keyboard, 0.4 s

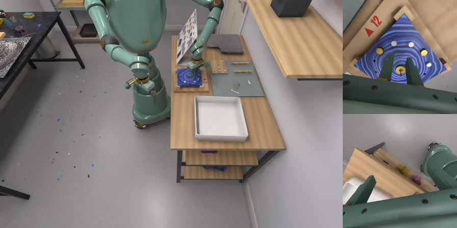R -149 739 644, 0 100 0, -76 0 64, 110. L 153 901 986, -1 100 1, -83 0 -56, 26. Base. Camera 1797, -1 82 58, 100 2 0

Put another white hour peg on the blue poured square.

L> d98 f3 w53 q23
